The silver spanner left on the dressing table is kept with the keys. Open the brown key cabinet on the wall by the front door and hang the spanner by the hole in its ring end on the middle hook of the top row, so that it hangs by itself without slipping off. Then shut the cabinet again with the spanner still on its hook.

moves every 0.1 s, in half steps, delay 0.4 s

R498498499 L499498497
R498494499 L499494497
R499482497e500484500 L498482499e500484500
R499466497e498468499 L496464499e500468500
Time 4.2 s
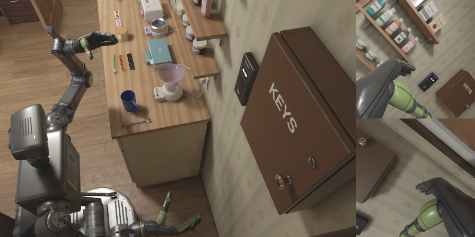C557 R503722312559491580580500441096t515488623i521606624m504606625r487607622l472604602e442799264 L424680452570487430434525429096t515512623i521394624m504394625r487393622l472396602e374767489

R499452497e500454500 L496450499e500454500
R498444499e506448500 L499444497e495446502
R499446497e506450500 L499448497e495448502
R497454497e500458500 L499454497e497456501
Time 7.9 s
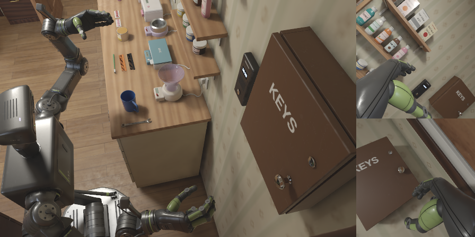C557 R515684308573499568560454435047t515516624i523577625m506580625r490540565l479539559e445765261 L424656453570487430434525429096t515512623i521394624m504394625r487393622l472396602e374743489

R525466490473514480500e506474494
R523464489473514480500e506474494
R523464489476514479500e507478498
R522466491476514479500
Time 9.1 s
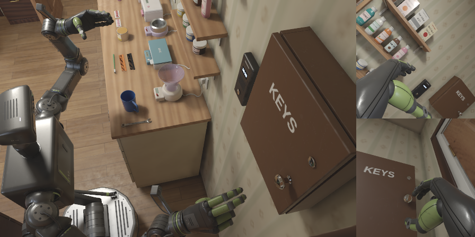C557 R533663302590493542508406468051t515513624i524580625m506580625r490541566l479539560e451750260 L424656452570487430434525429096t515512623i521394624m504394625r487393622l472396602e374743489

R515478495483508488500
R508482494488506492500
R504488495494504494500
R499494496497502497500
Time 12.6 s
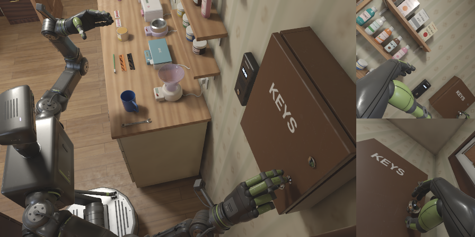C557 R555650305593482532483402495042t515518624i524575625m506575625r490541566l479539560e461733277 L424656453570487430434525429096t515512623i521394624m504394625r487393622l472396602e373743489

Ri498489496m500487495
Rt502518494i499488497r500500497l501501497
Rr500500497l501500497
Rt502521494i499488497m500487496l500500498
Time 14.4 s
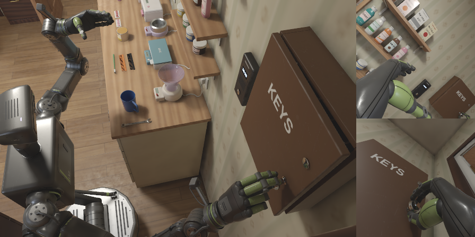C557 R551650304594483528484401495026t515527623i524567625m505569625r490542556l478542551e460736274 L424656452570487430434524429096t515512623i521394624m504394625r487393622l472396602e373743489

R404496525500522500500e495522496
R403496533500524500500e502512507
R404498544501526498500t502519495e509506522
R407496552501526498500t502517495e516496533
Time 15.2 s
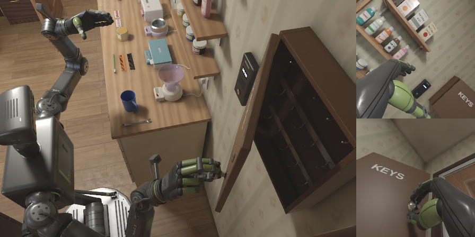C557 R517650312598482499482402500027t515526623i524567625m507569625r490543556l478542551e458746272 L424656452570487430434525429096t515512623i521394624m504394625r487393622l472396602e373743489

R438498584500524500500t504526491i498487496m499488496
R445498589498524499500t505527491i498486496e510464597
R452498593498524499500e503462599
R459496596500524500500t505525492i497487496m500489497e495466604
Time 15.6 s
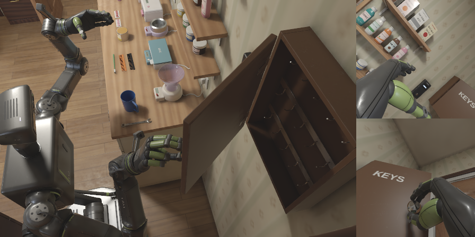C557 R498650327596483478483402503027t514526623i524567625m507568625r490543556l478542551e464740291 L424656453570487430434524429096t515512623i521394624m504394625r487393622l472396602e374743488

R470496591500522500500i497486495e488466593
R477498583501520498500t505527490i497485495m500488496
R483498572501516498500e482470568
R489496562501514498500t506527491e483460547
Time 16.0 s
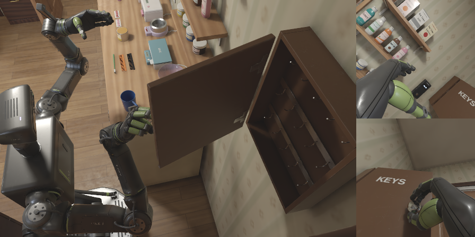C557 R488650344591483463484402507027t514526623i525567626m506568624r490543556l478542551e466734307 L424656453570487430434524429096t515512623i521394624m504394625r487393622l472396602e374743489

R491496543501510498500e487460525
R491496524501504498500e491472514
R490496509500500500500
hold
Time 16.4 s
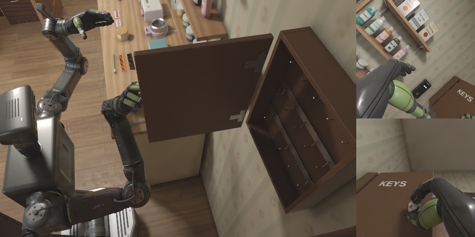C557 R484650364583483447486401509027t514526623i524568626m506568624r490543556l478542551e462725327 L424656453570487430434524429096t515512623i521394624m504394625r487393622l472396602e373743489

hold
R492496497501498498500 E500501
E503517
E508545
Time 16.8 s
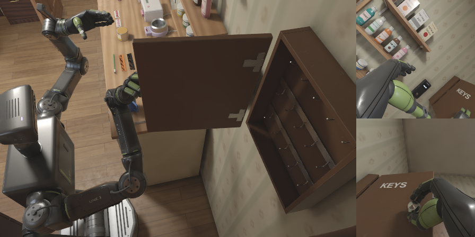C557 R484650369581483443486402510027t515526624i524568626m506568624r490543556l478542551e460721329 L424656453570487430434524429096t515512623i521394624m504394625r487393622l472396602e373743489

E514575
E517592
E516587
E511562
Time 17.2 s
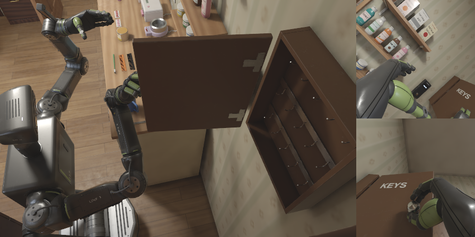C557 R483650370581482444486402511027t515526624i524568626m507568625r490543556l478542551e460721329 L424656453570487430434524429096t515512623i521394624m504394625r487393622l472396602e373743489

hold
Rt506528490m499490497
hold
hold
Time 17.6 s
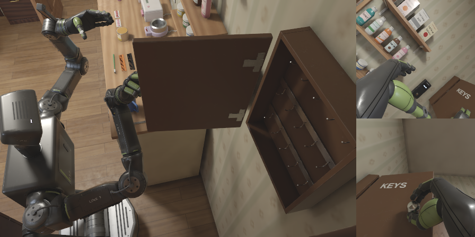C557 R483650370581482444486402511027t515526624i524568625m507567625r490543556l478542551e460721329 L424656453570487430434524429096t515512623i521394624m504394625r487393622l472396602e373743489

hold
hold
hold
Li499500500m500504500
Li498500500m500524497r500516501l500505502
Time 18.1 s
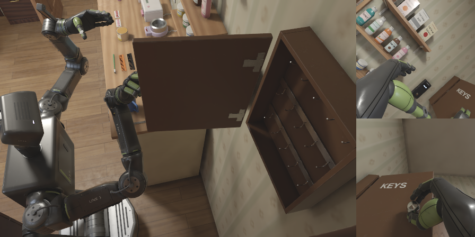C557 R483650370581482444486402511027t515526624i524567625m506567625r490543556l478542551e460721329 L424656453570487430434524429096t515512623i521394624m504394625r487393622l472396602e373743489

Li496500500m501550480r500543492l502529507
Li495500500m502555456r502562465l506558491
Lm502534457r503548448l507558463
Lm501512473l505533455
Lm500503492l501507467
Lm500501495l500500489
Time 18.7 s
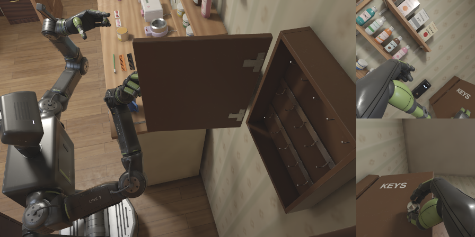C557 R483650370581482444486402511027t515526624i524567625m506567625r490543556l478542551e460721329 L424656453570487430434524429083t515512623i518395624m505433614r487425619l473415608e373743489

Rt504524493i498488496m500491497 Lt500497501i500503501r500499495l500500495
Rt502510498i499495499m500496499 L498514504502496505500t500488501i500512501
Rt500499500i500501500m500501500 L501534512503492512500t500489501i500512501
Rt500497500i500504500m500503500 L506556520504490520500t500488500i500511497
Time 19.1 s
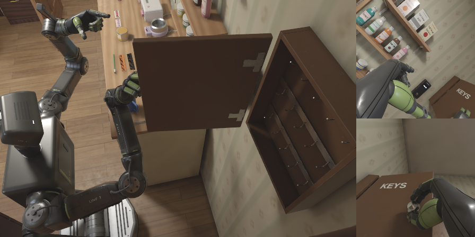C557 R483650370581482444486402511026t515526624i524567625m506567625r490543556l478542551e460721329 L424656453570487430434524429071t515512623i515396624m506456577r490461570l479461562e373743489

Rt500496500i500506500m500505500 L510574526506486525500t500491496i500510489
Rt500488499i500514500m500513500r500498503l500499503 L515582531507482527500t500489489i501512482
Rt500487500r500499503 L519584531508482530500t501488483i501510485
Rt500492500r500498506l501498506 L523582530508482530500t501490486i501509492
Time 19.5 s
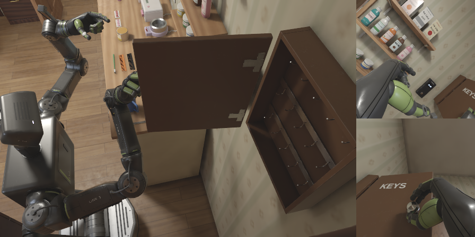C557 R482650370581482444485402510030t515523624i524568625m506568625r490543556l478542551e460721329 L425664456574494433436520426052t515500624i515410625m506456575r490460566l478461560e372746488

R501500494t500498500r500500504 L524580529508482530500t501488492i501510499
Rt500502500r500499503l500500503 L528578526508482530500t500490497i500505500
Rr500500502l500500502 L533578524508484530500t500495499i500505500
R481500507502496501500r500500502e495484506 L538576522509484528500
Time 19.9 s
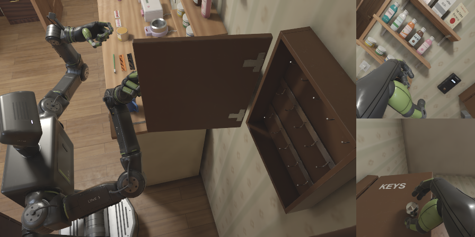C557 R483650370581482444485402510055t515511624i524581625m506581625r490542560l478540554e460721329 L429683464581513444442511419030t517485609i516425608m506456575r490460566l478461560e371754487

R461504522501492503500r500500502e490464507 L541574521509482528500
R449526530500486504500r500500502l501500501e490464507 L541578516508482530500i500501500
R451554530501480507500e494474499 L540582509507482527500t500498500
R474580519502476510500r500499501e503498488 L539584502506484525500t500497500
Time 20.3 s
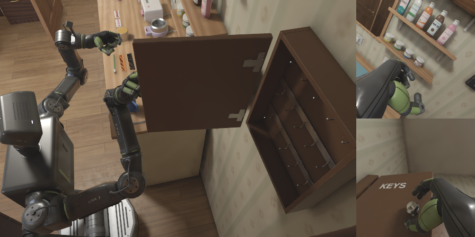C557 R482650370582483445485402510054t515512624i524581625m506581625r490541563l478539558e460720329 L437701470583534455451504413018t517477606i517432608m506456575r490460566l478461560e369759486

R498598505501474512500r500499501e516558490 L538586498506484525500t500501500i500501500
R512606499503474512500e520612496 L539584491506486525500t501497499i501505499m500500498r500500499l501499499
R513606500503474512500e510640502 L536586488507486523500t501500500i500501500m500501500r500501500l501500500e501504498
R511606501502474510500e500640496 L530588487505486522500t500496499i500503499m500500499r500500499l500500499
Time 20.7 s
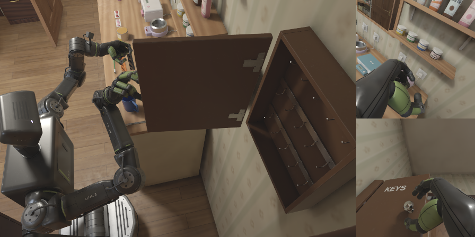C557 R473658377588486455488401508054t515512624i524581625m506581625r490541565l479539559e459715329 L445718474579551466461500408017t517476606i517432608m506456574r490460566l478461560e366760485

R507604499502474510500 L525588483505486522500t500499500i500498500m500500501r500500501l500500501
R505606498502474510500 L521590479505488522500i500498500
R504606495502474510500e493578453 L517588473505488522500
R503606493502474510500e489570447 L510588467505486522500
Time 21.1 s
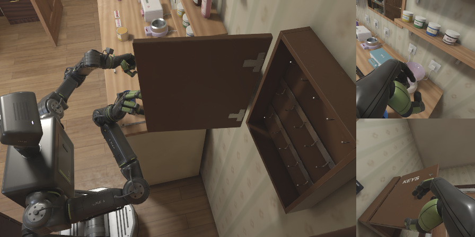C557 R476682379596495473496400505054t515512624i524581625m506581625r490540566l479539559e462734327 L453737473572566477471499404013t517474606i518435607m506457574r490460566l479461559e365761485

R502606492502474510500e485568441 L505588465506486525500
R498606490502474510500e481564436 L497586463506486525500
R496604489501474512500e478558433 L490586460507486523500
R495596491500476509500e477548435 L486578458506488520500e526500496
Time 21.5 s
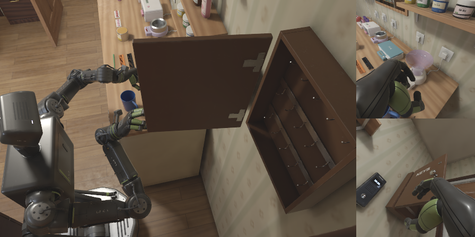C557 R478705379600502493502400504054t515512624i524581625m506581625r490540566l479539559e461756320 L457758469561578486481498402013t517473606i518433607m506456574r490460566l479461560e369764484

R495586491500478509500e478538442 L485568460504490520500e523454517
R496582494500478509500e477530444 L483564466502488519500e527432523
R495588498502476510500e476528443 L477572468502488519500e535436516
R492592499502474510500e474524442 L472578470503490521500e539450507
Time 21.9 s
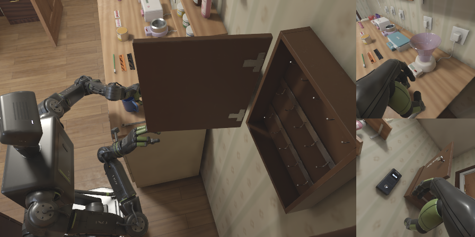C557 R478729378599509512509400503054t515512624i524581625m506581625r490540566l479539559e457770306 L456778461548588496491500400013t517473606i518433607m506456574r490460566l479461560e377771479

R487598505501470512500e474520442 L463582479503490521500e529476498
R484596510500466513500e475512449 L458582490504490520500e513502495
R481596518502464514500e480510458 L456576500504492515500e497516497
R477588522502464514500e484506468 L460562506503494512500
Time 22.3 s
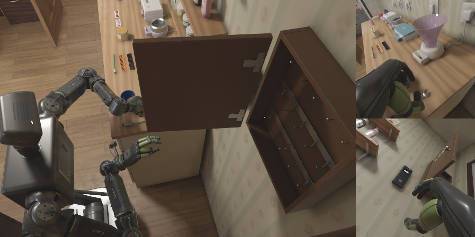C557 R476748379594515529515401504054t515512624i524581625m506581625r490540566l479539559e452777293 L452793455536593502500503400013t517473606i518433607m506456574r490460566l479461560e383760483

R473578530502464514500e489504480 L466546507500494509500
R472572533502464514500e493502490 L476532504501496507500
R473568536500464513500e499502497 L487516500
R473562536500464513500e501500503 L496502498
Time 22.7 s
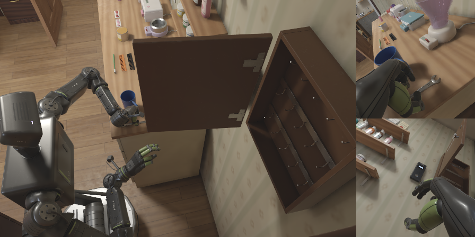C557 R472769383582523552523403508054t515512624i524581625m506581625r490540566l479539559e447781282 L444810454524597507506506400013t517473606i518433607m506456574r490460566l479461560e386758482

R474556532501468512500e501502507
R477548527501472512500e502502510
R481536522500478509500e504500511
R486524516501486507500
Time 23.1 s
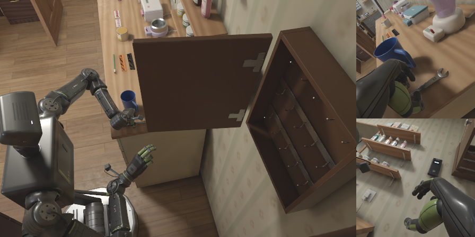C557 R466785391563530571530405514054t515512624i524581625m506581625r490540566l479539559e445782280 L440816455520598509508507401013t517473606i518433607m506456574r490460566l479461560e384760482

R492512507501492503500
hold
R499498497
hold
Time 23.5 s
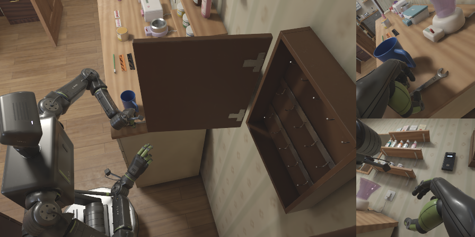C557 R461795398547533582533408519054t515512624i524581625m506581625r490540566l479539559e446782281 L440816455520598508508507401013t517473606i518433607m506456574r490460566l479461560e384761482

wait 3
R501498498 L497496497
hold
hold
R499496497
hold
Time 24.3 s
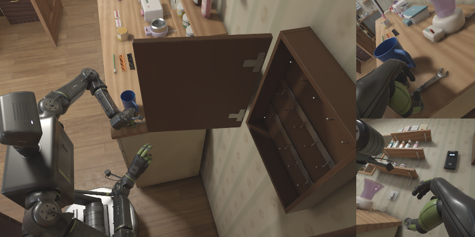C557 R460796398544534583534408519054t515512624i524581625m506581625r490540566l479539559e446782282 L440816455520598508508507401013t517473606i518433607m506456574r490460566l479461560e384760482

L501508503500498500500
L506532516500496500500
L508546521500496500500
L505536513
L501522503
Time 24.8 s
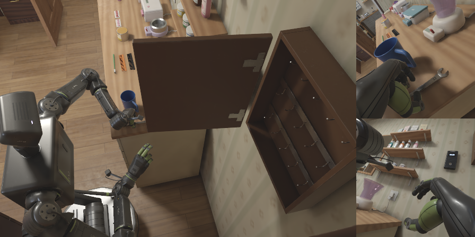C557 R461796398544534583534408519054t515512624i524581625m506581625r490540566l479539559e446782282 L440816455520598508508507401013t517473606i518433607m506456574r490460566l479461560e384760482

L498514499
L499510497
L499506497
L498506499t500501501
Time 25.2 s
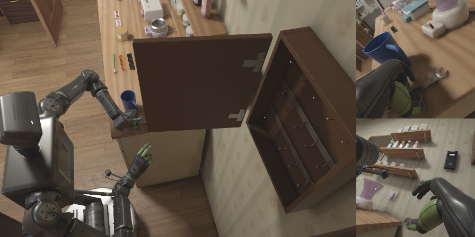C557 R461796398544534583534408519054t515512624i524581625m506581625r490540566l479539559e446782282 L441824458520598509510507401013t517473606i518433607m506456574r490460566l479461560e383763481

hold
L498504499500498500500t500502502
Lt500502503
hold
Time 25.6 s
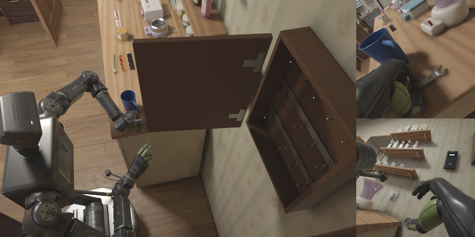C557 R461796398544533583534408519054t515512624i524581625m506581625r490540566l479539559e446782282 L441826458520598509510507401013t517472605i518433607m506456574r490460566l479461560e383764481

Lt501497502i500505500
L497502501
Lt501497501
Li500505500
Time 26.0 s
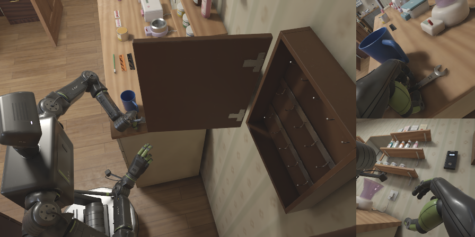C557 R461796398544533583534408519054t515512624i524581625m506581625r490540566l479539559e446782282 L441826458520598508511506401012t517472605i518433607m506456574r490460566l479461560e383764481

L497502501t500498501
Lt500501501i501505500
Lt500503501i501505500
Li501505500
